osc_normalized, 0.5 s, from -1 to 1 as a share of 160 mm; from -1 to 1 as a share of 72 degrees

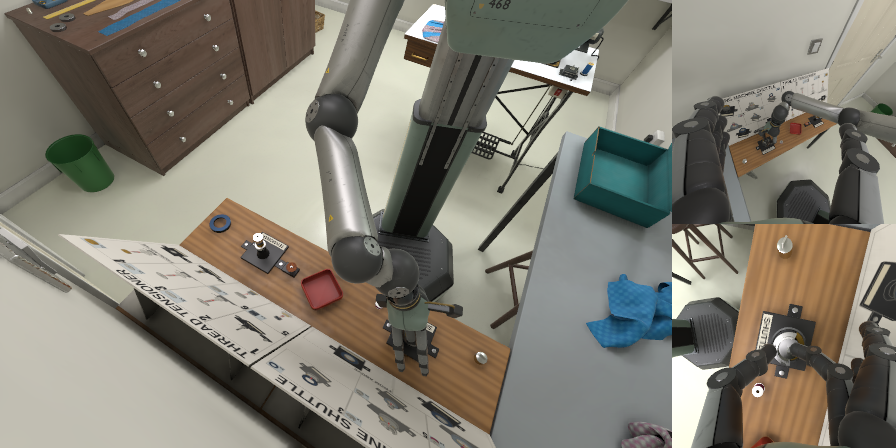R 584 -75 81, 3 39 -92, 100 -7 0, 15, tips 0 -18 145, 23 87 140, 0 14 146, -23 87 141. L 432 37 637, 52 -69 -50, -78 -63 5, 126, tips 0 76 145, 23 -74 147, 0 -74 147, -23 -74 147. Base. Camera 810 -239 756, -55 -6 -83, -17 98 4

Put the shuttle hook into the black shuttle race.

[-0.005, 0.014, -0.031, 0.000, 0.001, -0.006, 1.00, 0.000, 0.000, 0.000, 0.000, 0.000, 0.000, 0.000, 0.000, 0.000, 0.000, 0.000, 0.000, 0.000, 0.000, 0.000, 0.000, 0.000, 0.000, -1.00, 0.000, 0.000, 0.000, 0.000, 0.000, 0.000, 0.000, 0.000, 0.000, 0.000, 0.000, 0.000, 0.000, 0.000, 0.000]
